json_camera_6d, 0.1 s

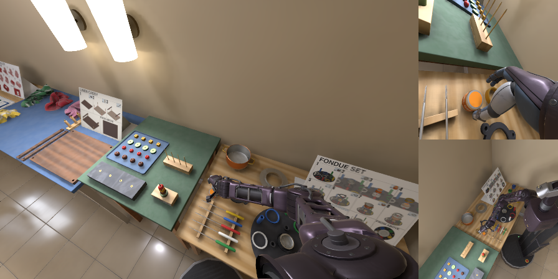R 22 251 791, 0 68 73, -38 -68 63, 66, tips 13 0 105, 20 79 105, 5 79 105, -8 34 56, -18 33 50. Base. Head -17 47. Camera 824, 0 -68 -73
{"arm": {"position": [0.022, 0.251, 0.791], "rotation": [-0.925, 0.281, -0.257, -0.381, -0.677, 0.629], "gripper": 0.066, "thumb": [0.013, 0.000, 0.105], "index": [0.020, 0.079, 0.105], "middle": [0.005, 0.079, 0.105], "ring": [-0.008, 0.034, 0.056], "little": [-0.018, 0.033, 0.050]}, "base": [0.000, 0.000, 0.000], "head": [-0.299, 0.821]}

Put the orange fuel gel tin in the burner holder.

{"arm": {"position": [0.022, 0.260, 0.800], "rotation": [-0.928, 0.275, -0.252, -0.373, -0.680, 0.632], "gripper": 0.066, "thumb": [0.013, 0.000, 0.105], "index": [0.020, 0.079, 0.105], "middle": [0.005, 0.079, 0.105], "ring": [-0.008, 0.034, 0.056], "little": [-0.017, 0.033, 0.050]}, "base": [0.000, 0.000, 0.000], "head": [-0.299, 0.822]}
